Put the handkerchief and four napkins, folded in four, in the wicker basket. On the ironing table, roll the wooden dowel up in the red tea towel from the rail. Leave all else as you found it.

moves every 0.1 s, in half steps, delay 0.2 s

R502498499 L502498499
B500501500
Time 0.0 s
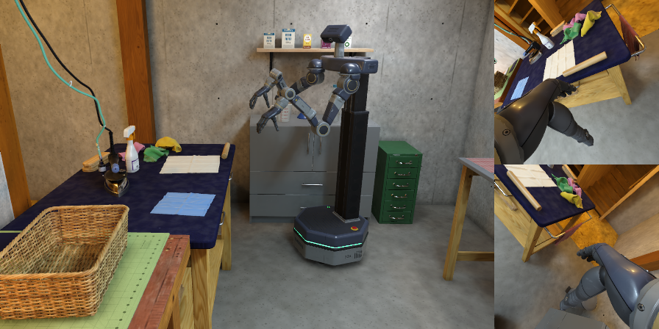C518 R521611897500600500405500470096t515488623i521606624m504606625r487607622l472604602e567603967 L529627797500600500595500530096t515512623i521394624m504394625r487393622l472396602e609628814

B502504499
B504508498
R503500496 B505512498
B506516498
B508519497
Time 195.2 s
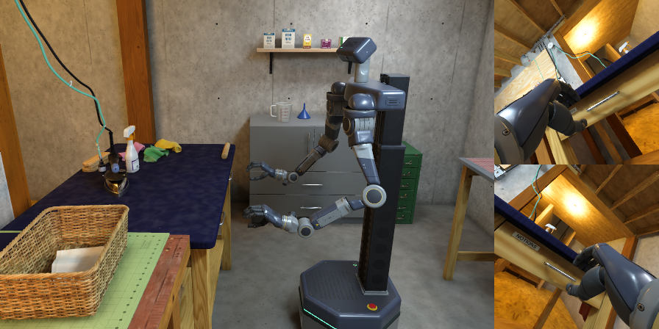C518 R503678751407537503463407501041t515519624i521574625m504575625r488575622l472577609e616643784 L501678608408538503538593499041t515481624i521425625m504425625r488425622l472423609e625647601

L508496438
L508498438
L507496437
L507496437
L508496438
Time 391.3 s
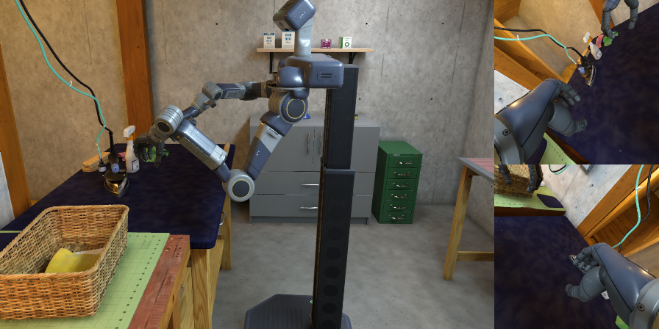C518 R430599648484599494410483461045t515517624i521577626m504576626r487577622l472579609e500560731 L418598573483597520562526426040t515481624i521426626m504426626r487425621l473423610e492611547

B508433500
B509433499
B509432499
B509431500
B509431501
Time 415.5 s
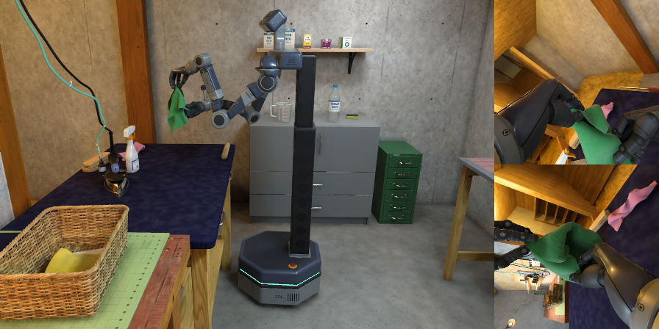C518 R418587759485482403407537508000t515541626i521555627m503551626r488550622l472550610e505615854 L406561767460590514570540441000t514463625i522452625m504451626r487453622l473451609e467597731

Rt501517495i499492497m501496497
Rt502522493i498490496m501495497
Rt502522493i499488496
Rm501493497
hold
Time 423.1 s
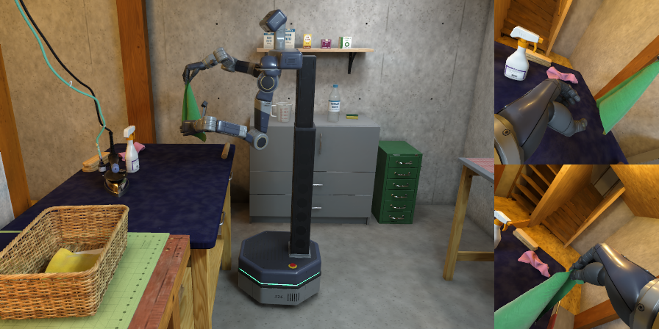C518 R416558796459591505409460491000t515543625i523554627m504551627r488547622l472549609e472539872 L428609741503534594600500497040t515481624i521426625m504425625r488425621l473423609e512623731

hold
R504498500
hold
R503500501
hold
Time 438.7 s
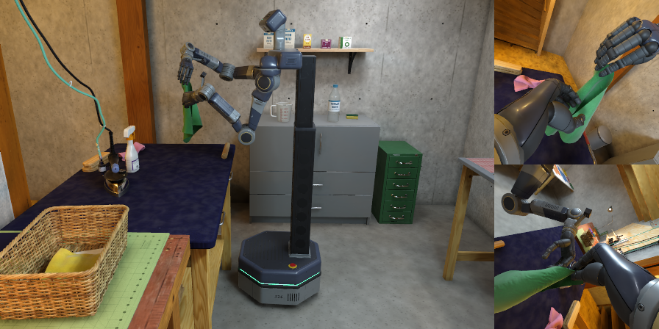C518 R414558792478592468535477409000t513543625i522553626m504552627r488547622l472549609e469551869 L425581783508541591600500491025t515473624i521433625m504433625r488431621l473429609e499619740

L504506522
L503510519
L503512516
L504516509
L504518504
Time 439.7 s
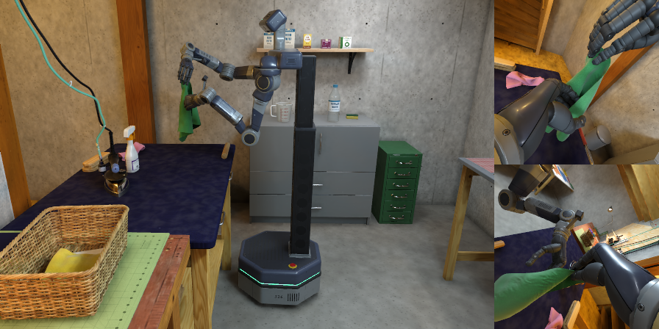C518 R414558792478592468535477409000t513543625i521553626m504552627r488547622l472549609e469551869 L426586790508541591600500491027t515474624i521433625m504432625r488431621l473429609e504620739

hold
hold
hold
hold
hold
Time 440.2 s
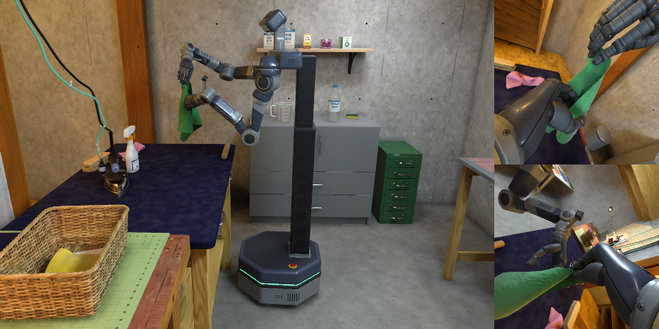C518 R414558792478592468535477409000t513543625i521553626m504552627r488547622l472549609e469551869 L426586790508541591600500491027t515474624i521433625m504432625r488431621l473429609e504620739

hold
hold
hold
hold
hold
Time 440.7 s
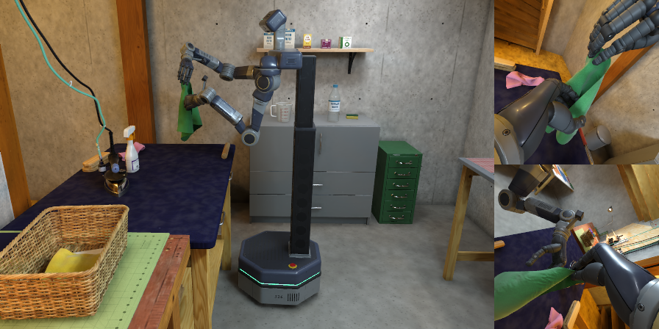C518 R414558792478592468535477409000t513543625i521553626m504552627r488547622l472549609e469551869 L426586790508541591600500491027t515474624i521433625m504432625r488431621l473429609e504620739

hold
hold
hold
hold
hold
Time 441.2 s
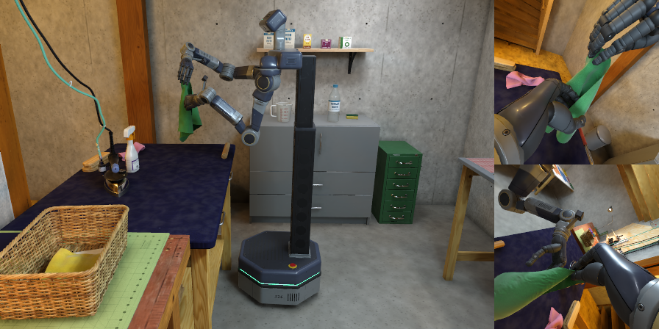C518 R414558792478592468535477409000t513543625i521553626m504552627r488547622l472549609e469551869 L426586790508541591600500491027t515474624i521433625m504432625r488431621l473429609e504620739

hold
hold
hold
hold
hold
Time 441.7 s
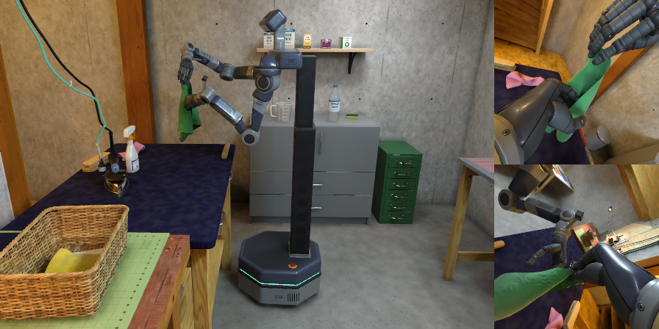C518 R414558792478592468535477409000t513543625i521553626m504552627r488547622l472549609e469551869 L426586790508541591600500491027t515474624i521433625m504432625r488431621l473429609e504620739

hold
hold
hold
hold
hold
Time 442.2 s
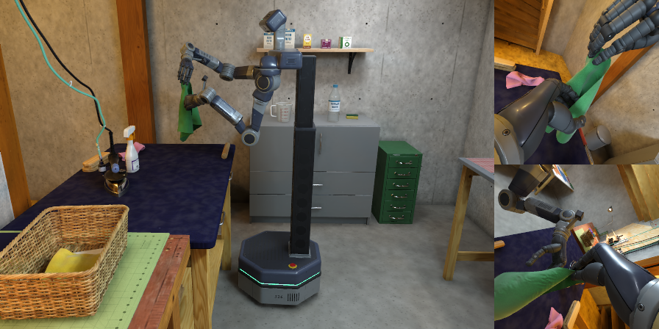C518 R414558792478592468535477409000t513543625i521553626m504552627r488547622l472549609e469551869 L426586790508541591600500491027t515474624i521433625m504432625r488431621l473429609e504620739

L504516500504500500500
L504532500511500499500
L504536500513500498500
L505536497513502498500
L505538497511502499500
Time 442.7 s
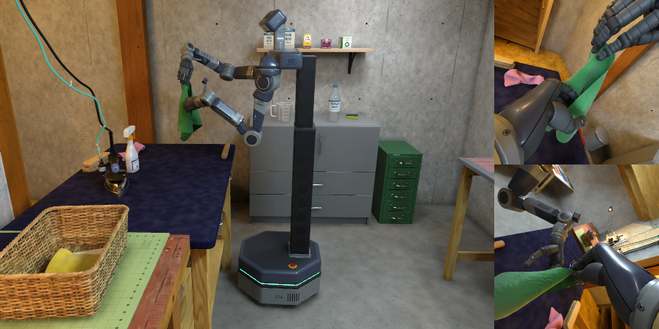C518 R414558792478592468535477409000t513543625i521553626m504552627r488547622l472549609e469551869 L426590791508536593600500491027t515474624i521433625m504432625r488431621l473429609e510622737

L504538498511500499500
L504536500513500498500
L506536499513502500500
L506536499512502501500
L504536500511502499500
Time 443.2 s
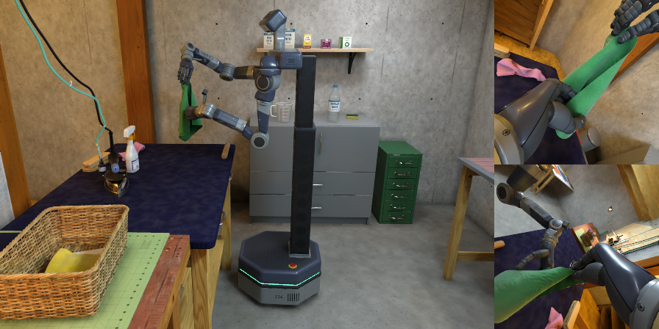C518 R414558792478592468535477409000t513543625i521553626m504552627r488547622l472549609e469551869 L427600791510525596599499490027t515474624i521433625m504432625r488431621l473429609e519624732

L504536500513502498500
L504534498513500498500
L504520498
hold
L503500501
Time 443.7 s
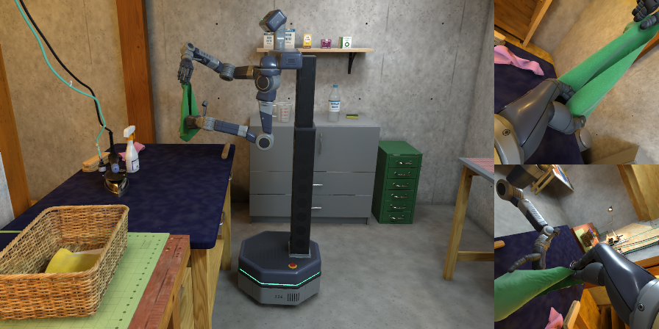C518 R414558792478592468535477409000t513543625i521553626m504552627r488547622l472549609e469551869 L427610791511514598599500489027t515474624i521433625m504432625r488431621l473429609e523624730

hold
hold
hold
hold
hold
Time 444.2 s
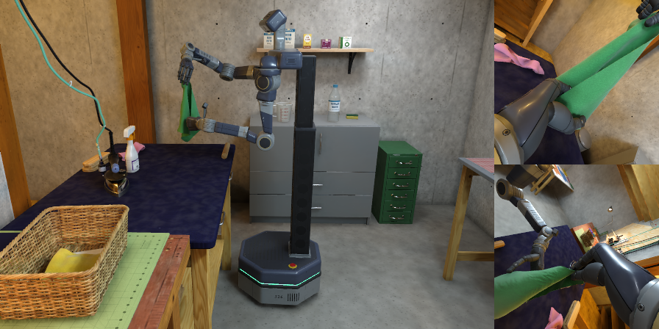C518 R414558792478592468535477409000t513543625i521553626m504552627r488547622l472549609e469551869 L427610791511514598599500489027t515474624i521433625m504432625r488431621l473429609e523624730

hold
hold
hold
hold
hold
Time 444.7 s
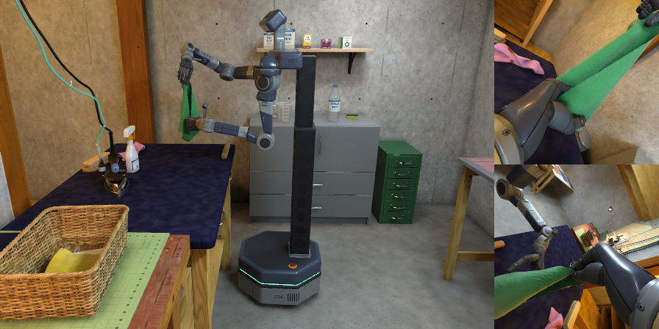C518 R414558792478592468535477409000t513543625i521553626m504552627r488547622l472549609e469551869 L427610791511514598599500489027t515474624i521433625m504432625r488431621l473429609e523624730

hold
hold
hold
hold
hold
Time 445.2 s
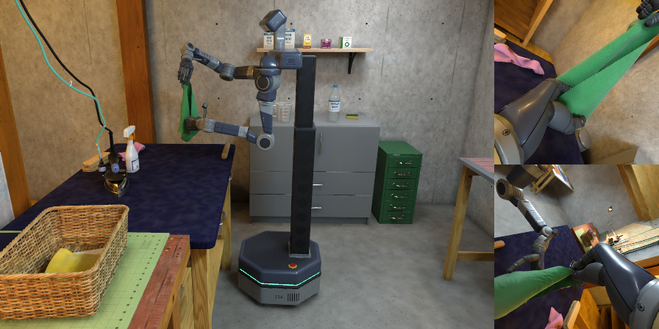C518 R414558792478592468535477409000t513543625i521553626m504552627r488547622l472549609e469551869 L427610791511514598599500489027t515474624i521433625m504432625r488431621l473429609e523624730

hold
hold
hold
hold
hold
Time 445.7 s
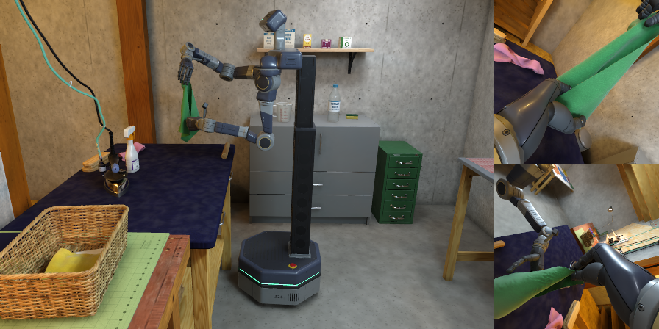C518 R414558792478592468535477409000t513543625i521553626m504552627r488547622l472549609e469551869 L427610791511514598599500489027t515474624i521433625m504432625r488431621l473429609e523624730

hold
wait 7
L502500490
L500500482
L500502478
L500502478
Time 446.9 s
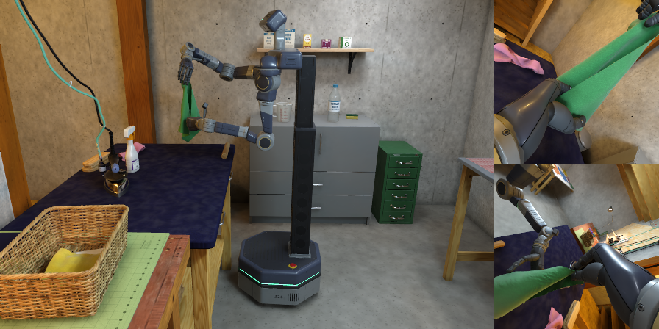C518 R414558792478592468535477409000t513543625i521553626m504552627r488547622l472549609e469551869 L427610790511514598599500489027t515474624i521433625m504432625r488431621l473429609e523624730

L501502479
L500502482
L501500488
L502498495
hold
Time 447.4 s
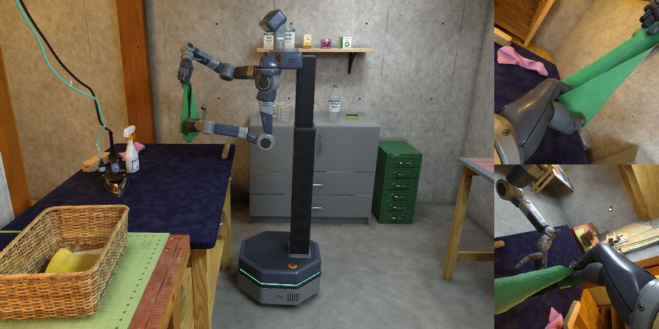C518 R414558791478592468535477409000t513543625i521553626m504552627r488547622l472549609e469551869 L427611784511514598599500489027t515474624i521433625m504432625r488431621l473429609e523624730

hold
hold
hold
hold
hold
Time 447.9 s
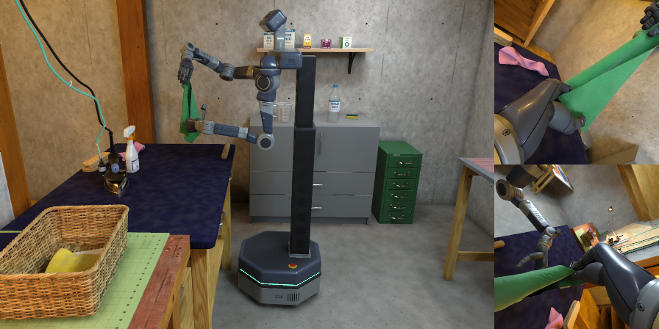C518 R414558792478592468535477409000t513543625i521553626m504552627r488547622l472549609e469551869 L427611784511514598599500489027t515474624i521433625m504432625r488431621l473429609e523624730

hold
hold
hold
hold
hold
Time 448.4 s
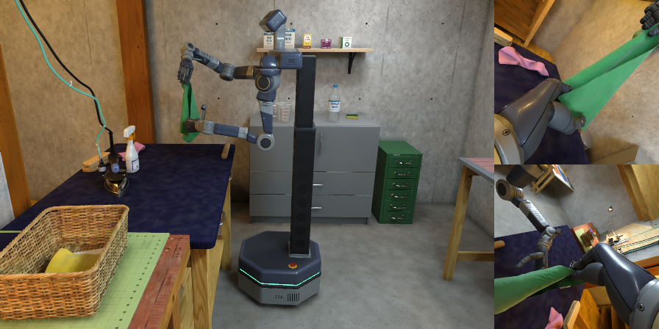C518 R414558792478592468535477409000t513543625i521553626m504552627r488547622l472549609e469551869 L427611784511514598599500489027t515474624i521433625m504432625r488431621l473429609e523624730

hold
hold
hold
hold
hold
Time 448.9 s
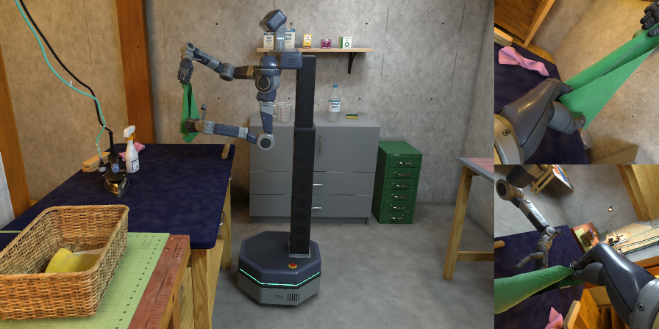C518 R414558792478592468535477409000t513543625i521553626m504552627r488547622l472549609e469551869 L427611784511514598599500489027t515474624i521433625m504432625r488431621l473429609e523624730

hold
hold
hold
hold
hold
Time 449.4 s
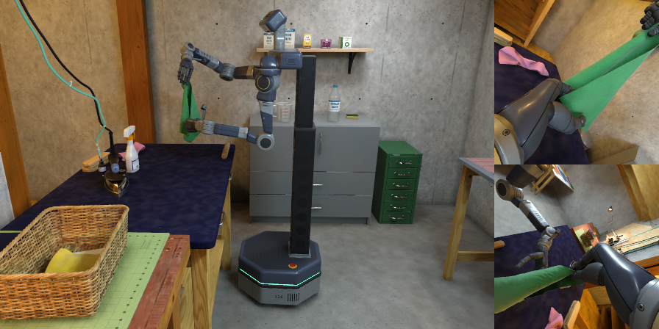C518 R414558792478592468535477409000t513543625i521553626m504552627r488547622l472549609e469551869 L427611784511514598599500489027t515474624i521433625m504432625r488431621l473429609e523624730

hold
hold
hold
hold
hold
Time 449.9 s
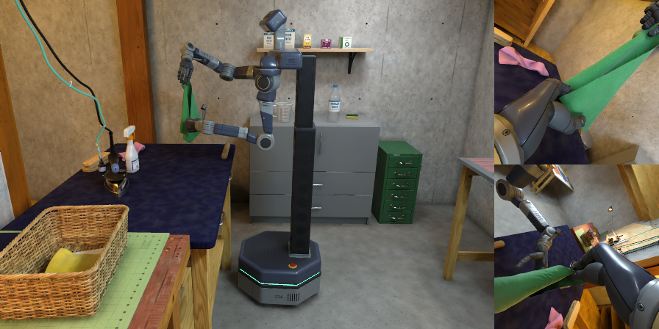C518 R414558792478592468535477409000t513543625i521553626m504552627r488547622l472549609e469551869 L427611784511514598599500489027t515474624i521433625m504432625r488431621l473429609e523624730

hold
hold
hold
L501498493
L497496486
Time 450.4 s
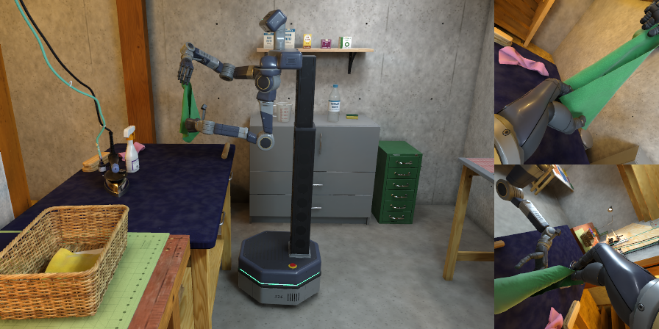C518 R414558792478592468535477409000t513543625i521553626m504552627r488547622l472549609e469551869 L427611784511514598599500489027t515474624i521433625m504432625r488431621l473429609e523624730

L498496483
L498496483
L498496483
L499496485
hold
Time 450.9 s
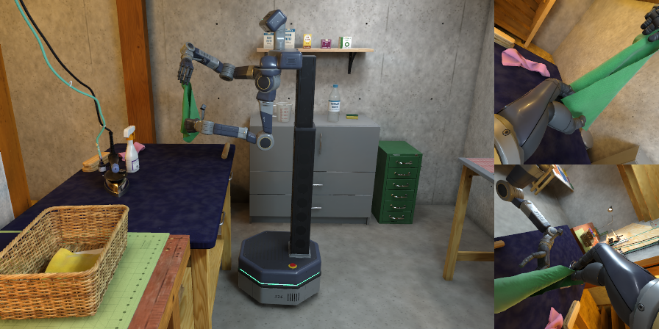C518 R414558791478592468535477409000t513543625i521553626m504552627r488547622l472549609e469551869 L426610780511514598599500489027t515474624i521433625m504432625r488431621l473429609e522624730

L503498496
hold
hold
hold
hold
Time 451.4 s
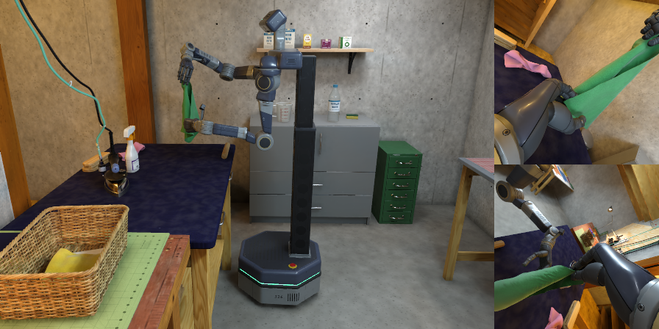C518 R414558791478592468535477409000t513543625i521553626m504552627r488547622l472549609e469551869 L426610779511514598599500489027t515474624i521433625m504432625r488431621l473429609e521624731

hold
hold
hold
hold
hold
